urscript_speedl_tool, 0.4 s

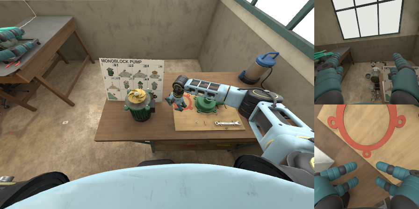R 120 614 375, 0 100 0, 71 0 -70, 34, tips 19 -25 109, 19 25 110, -19 25 110, -19 -25 109. L -456 148 320, -12 7 99, 98 14 11, 112, tips 19 66 131, 19 -66 131, -19 -66 131, -19 66 131. Base. Camera 675, 0 84 53, 100 0 0

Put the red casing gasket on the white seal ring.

speedl(in_tool([0.001, 0.002, 0.027, -0.01, 0.00, 0.00]), a=5) # right
rq_move(189) # right
set_thumb([0.000, 0.011, -0.002]) # right
set_index([0.000, -0.010, -0.002]) # right
set_middle([0.000, -0.009, -0.002]) # right
set_ring([0.000, 0.010, -0.003]) # right
speedl(in_tool([0.000, 0.000, 0.000, 0.00, 0.00, 0.00]), a=5) # left
rq_move(0) # left
set_thumb([0.000, 0.000, 0.000]) # left
set_index([0.000, 0.000, 0.000]) # left
set_middle([0.000, 0.000, 0.000]) # left
set_ring([0.000, 0.000, 0.000]) # left
set_base([0.000, 0.000, 0.000])
